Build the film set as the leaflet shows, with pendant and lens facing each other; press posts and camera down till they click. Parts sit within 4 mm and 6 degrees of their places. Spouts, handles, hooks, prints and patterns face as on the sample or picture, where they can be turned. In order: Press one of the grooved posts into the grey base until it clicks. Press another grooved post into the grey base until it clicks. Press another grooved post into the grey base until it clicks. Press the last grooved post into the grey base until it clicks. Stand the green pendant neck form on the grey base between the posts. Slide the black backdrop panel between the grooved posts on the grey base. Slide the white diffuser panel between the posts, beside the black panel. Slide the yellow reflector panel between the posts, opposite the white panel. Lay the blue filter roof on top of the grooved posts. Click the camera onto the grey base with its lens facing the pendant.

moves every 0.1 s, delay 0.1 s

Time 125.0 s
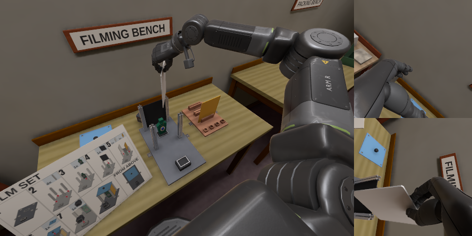C547 R482574390491587549400494493000t515540624i524553625m504552625r490542556l478542551e579537335 L357552279532534589595488470096t515512623i521394624m504394625r487393622l472396602e382602194 E469546

R470499467500480499500e484500507
R472499471500480499500e482499507
R475500476500481500500e483502507
R481502482500481500500t501519493r500501499
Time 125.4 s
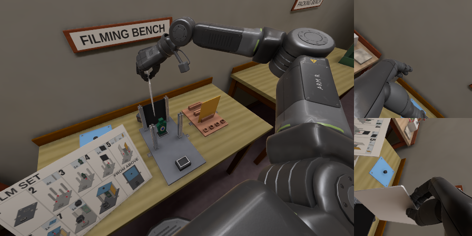C547 R469574375479587545406495465000t515540624i524553625m504552625r490542556l478542551e573537337 L357552279532534589595488470096t515512623i521394624m504394625r487393622l472396602e383602194 E469546

R486503487500483500500
R492505493500487500500
R498505497500492500500
R501505499
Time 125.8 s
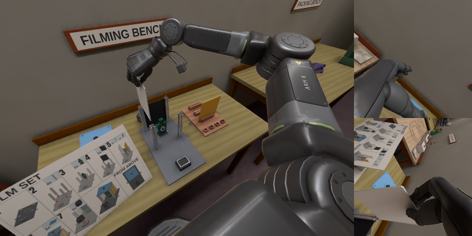C547 R462576369468587538418495443000t515540624i524553625m504552625r490543556l478542551e567541340 L357552279532534589595488470096t515512623i521394624m504394625r487393622l472396602e383602194 E469546

R502505500
hold
R501500499
hold
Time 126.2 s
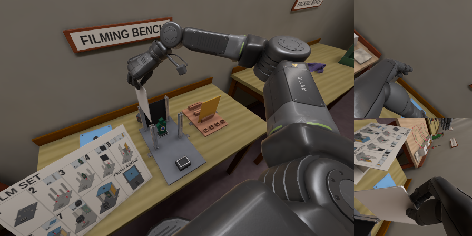C547 R462578370468587538419495441000t515540624i524553625m504552625r490543556l478542551e567542340 L357552279532534589595488470096t515512623i521394624m504394625r487393622l472396602e383602194 E469546

hold
hold
hold
R502499499
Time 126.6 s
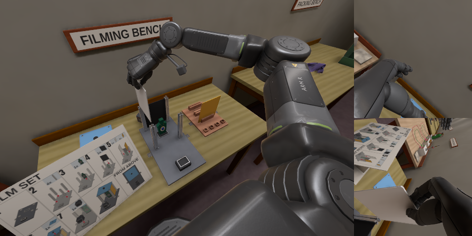C547 R462578370468587538419495442000t515540624i524553625m504552625r490543556l478542551e567542341 L357552279532534589595488470096t515512623i521394624m504394625r487393622l472396602e383602194 E469546

hold
R502499500
R502499500
Rt501520492i497489496
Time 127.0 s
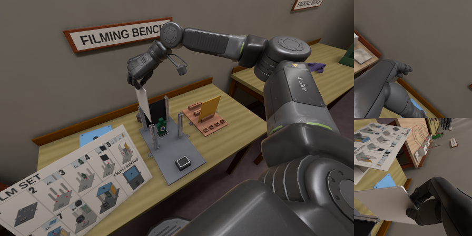C547 R462578370468587538419495442000t515540624i524553625m504552625r490543556l478542551e567542340 L357552279532534589595488470096t515512623i521394624m504394625r487393622l472396602e383602194 E469546

hold
R501500499
R500503499500501499500
R499506500
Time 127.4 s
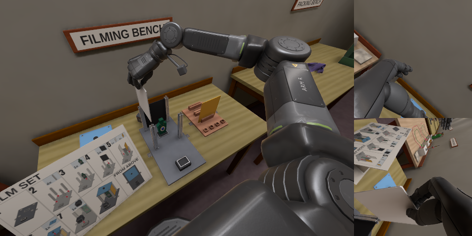C547 R462579370468587538419495442000t514540624i523552626m504552625r490543556l478542551e567542340 L357552279532534589595488470096t515512623i521394624m504394625r487393622l472396602e383602194 E469546

R498506500500501499500
R499505500
R500501499500501500500
hold
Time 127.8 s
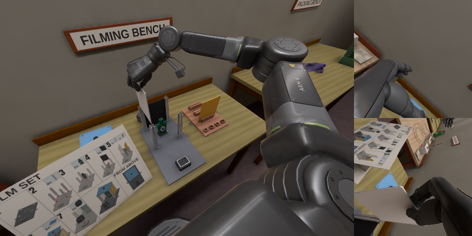C547 R461582370470587538418497443000t514540624i523552626m504552625r490543556l478542551e566543341 L357552279532534589595488470096t515512623i521394624m504394625r487393622l472396602e383602194 E469546

R502498499
hold
hold
R501499500
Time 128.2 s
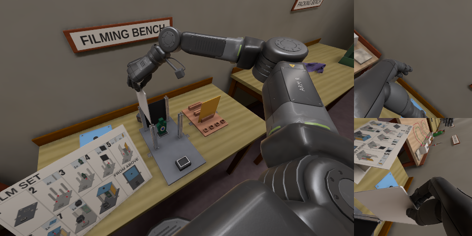C547 R461582370470587538418496443000t514540624i523552626m504552625r490543556l478542551e566543341 L357552279532534589595488470096t515512623i521394624m504394625r487393622l472396602e383602194 E469546

R501499500499500500500
R501500500498500499500
R501502499
R501504499
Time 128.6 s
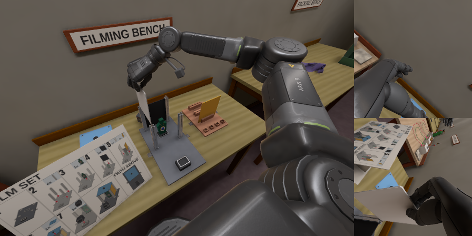C547 R461582370470588537418496443000t514540624i523552626m504552625r490543556l478542551e566543341 L357552279532534589595488470096t515512623i521394624m504394625r487393622l472396602e383602194 E469546

R501504499
R501504499e502499499
R501504499
R501503499
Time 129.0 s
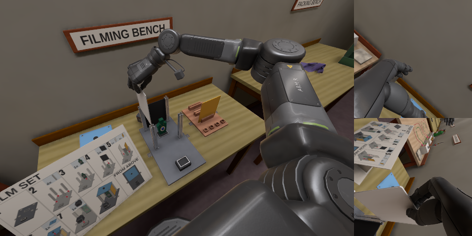C547 R461584370471588537418496443000t514540624i523552626m504552625r490543556l478542551e566543341 L357552279532534589595488470096t515512623i521394624m504394625r487393622l472396602e383602194 E469546

R501502499
hold
hold
hold
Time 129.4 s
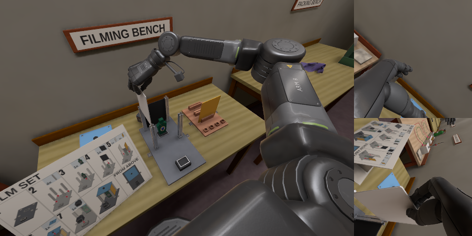C547 R461585370471588537418496443000t514540624i523552626m504552625r490543556l478542551e566543341 L357552279532534589595488470096t515512623i521394624m504394625r487393622l472396602e383602194 E469546

R502505500
R502514500500501501500
R502523499
R501529499
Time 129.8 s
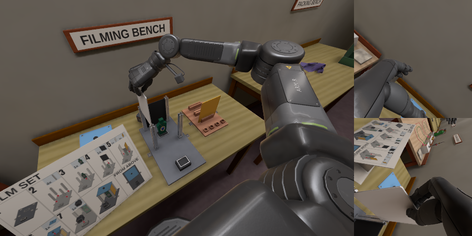C547 R461589370470588537417496444000t514540624i523552626m504552625r490543556l478542551e566546341 L357552279532534589595488470096t515512623i521394624m504394625r487393622l472396602e383602194 E469546

R501534500e498514502
R501538499e497515502
R501540499e497515501
R502541499t500520491i498489494m501490495e498518501
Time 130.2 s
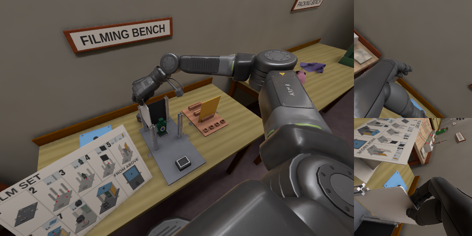C547 R461603370470588537417496444000t514540624i523552626m504552625r490543556l478542551e566551342 L357552279532534589595488470096t515512623i521394624m504394625r487393622l472396602e383602194 E469546

R501539500e496519501
R501538499e495517501
R501529499i497489495m500492496
R502521499
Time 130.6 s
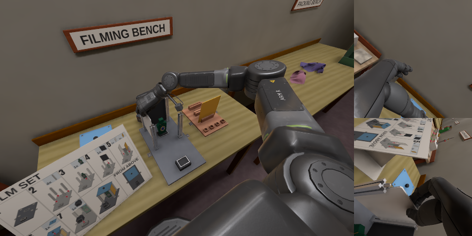C547 R461620370470588537417495444000t514539624i524552625m506552625r490543556l478542551e564558342 L357552279532534589595488470096t515512623i521394624m504394625r487393622l472396602e383602194 E469546

R501512499
R501507499
R501503499
hold
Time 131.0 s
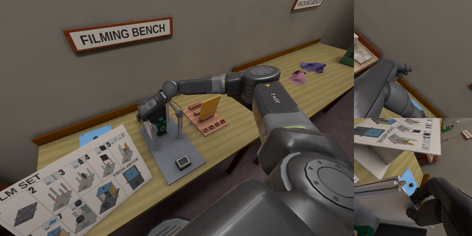C547 R461627370470588537417495444000t514540624i523553625m507552625r490543556l478542551e563562342 L357552279532534589595488470096t515512623i521394624m504394625r487393622l472396602e383602194 E469546

hold
R501500499t500515494i499492497m499494497
Rt500505498i500497499m500498499
Rt500499500i500501500m500501500
Rt500499500m500501500
Rt500499500i500502500m500502500
R501498500t500498500i500503500m500503500
R501490500t500494500i500506500m500508500r500499501l500499501
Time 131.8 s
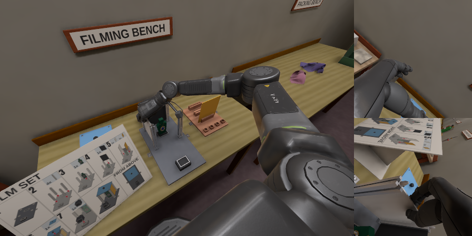C547 R461627370470588537417496444002t515537624i523554625m507554625r490543556l478542551e563562342 L357552279532534589595488470096t515512623i521394624m504394625r487393622l472396602e383602194 E469546

R501480500500501500500t500489500i500512500m500512500r500499502l500499504
R501480499500505501500t500490500i500511500m500512500r500499505l500499503
R502485500501509501500r500499504l501499506
R506489501502514501500i501504500r500499507e506477499
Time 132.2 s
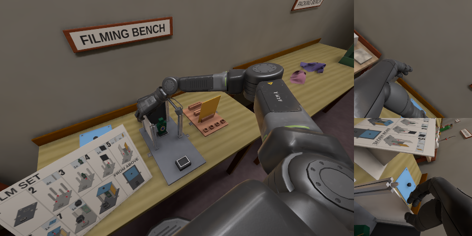C547 R462621370472588538415495448024t514527624i523566625m507566625r490542559l478540554e565557342 L357552279532534589595488470096t515512623i521394624m504394625r487393622l472396602e383602194 E469546

R510488504502517501500m499501500e505470498
R514489506501518501500r500499505l500500502
R519491507501519501500
R524491510501519502500
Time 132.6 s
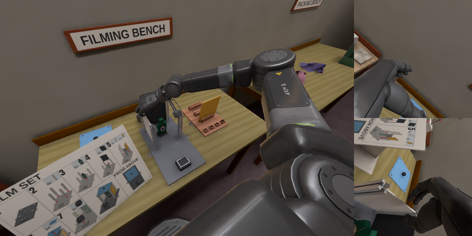C547 R465618372480587545406495466028t515526624i524568625m506568625r490540565l479540558e567549341 L357552279532534589595488470096t515512623i521394624m504394625r487393622l472396602e383602194 E469546

R528493513502519502500l500499501
R534494518502519501500
R537493521502519501500
R539493523502519500500
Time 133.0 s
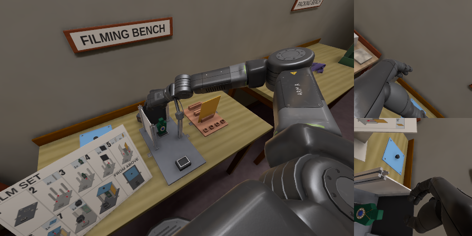C547 R479614379493585552400494496028t514526624i524568625m506568625r490540566l478539560e579549337 L357552279532534589595488470096t515512623i521394624m504394625r487393622l472396602e383602194 E469546

R539493524502519500500
R540492526502519500500e518502490
R541492527502519500500e517500490
R542493526503519500500e516500490
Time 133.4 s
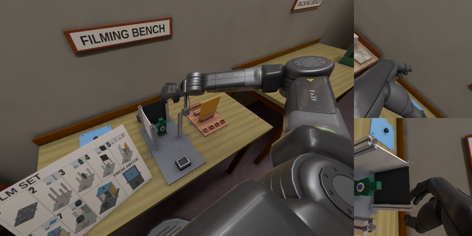C547 R494612388505584554402493520028t514526624i524568625m506568625r490540566l478539560e586551333 L357552279532534589595488470096t515512623i521394624m504394625r487393622l472396602e382602194 E469546

R544496525503519499500
R545499523502519499500
R546503521502519499500
R548507519502519499500
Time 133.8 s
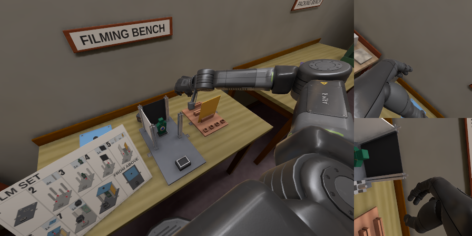C547 R515610400522582553413492549028t514526624i524568625m506568625r490540566l478539560e594552328 L357552279532534589595488470096t515512623i521394624m504394625r487393622l472396602e382602194 E469546

R548509516502519499500
R547511514502519499500
R545512513502519499500
R540514511502518499500
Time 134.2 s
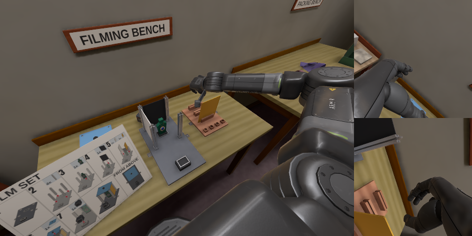C547 R535615406537580547430491571028t514526624i524568625m506568625r490540566l478539560e598555325 L357552279532534589595488470096t515512623i521394624m504394625r487393622l472396602e382602194 E469546

R534514509502517499500e500500501
R522511506502513499500e495500504
R510506503501509499500
R502504500
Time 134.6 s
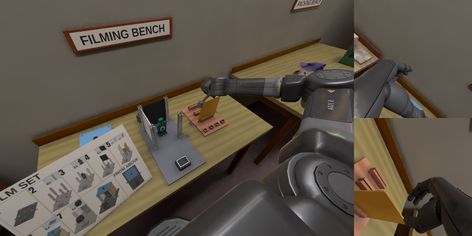C547 R548620410547579539447490584028t514526624i524568625m506568625r490540566l478539560e597556326 L357552279532534589595488470096t515512623i521394624m504394625r487393622l472396602e382602194 E469546

R500500500
hold
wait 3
R499500500
hold
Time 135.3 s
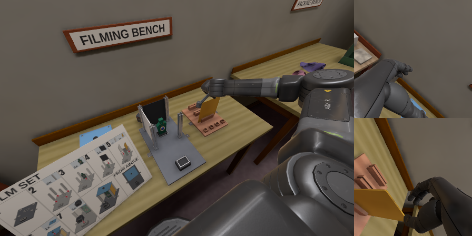C547 R548621410548579538449490585028t514526624i524568625m506568625r490540566l478539560e597556326 L357552279532534589595488470096t515512623i521394624m504394625r487393622l472396602e382602194 E469546

hold
hold
R500504499t501505500i500496500m500495500
R501511499500500499500
R502517499m500495500
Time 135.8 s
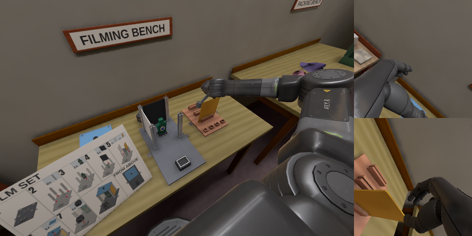C547 R548622410549579538449490585024t515528624i524567625m506566625r490540566l478539560e596556327 L357552279532534589595488470096t515512623i521394624m504394625r487393622l472396602e382602194 E469546

R502519499t500504500i500496500m500495500
R502518500t500503500m500495500
R502514500t500503500i500496500m500495500
R501507500t500504500i500496500m500495500
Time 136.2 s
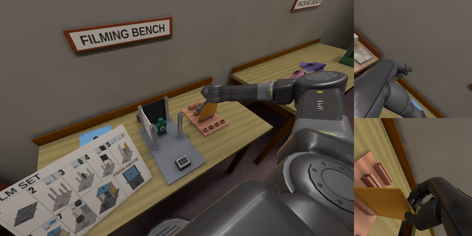C547 R549629410549578538449491585015t515532624i524563625m506561625r490540566l478539560e595558327 L357552279532534589595488470096t515512623i521394624m504394625r487393622l472396602e382602194 E469546

Rt500504500i500496500m500495500
Rt500504500i500496500m500495500
Rt500504500i500496500m500495500
Rt500504500i500496500m500495500
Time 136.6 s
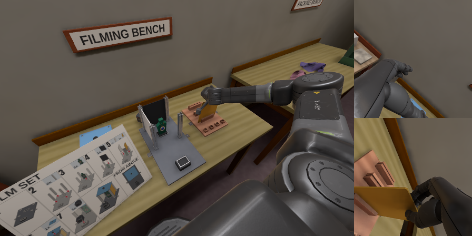C547 R549631410549578538448491585004t515537624i524558625m506554626r490540566l478539560e594559328 L357552279532534589595488470096t515512623i521394624m504394625r487393622l472396602e382602194 E469546

Rt500504500i500496500m500499499
Rt500499500i500495500m500500499
Rt500502499i500498500m500497498
Rt500509497i499498499m500493498r500500499l501500499
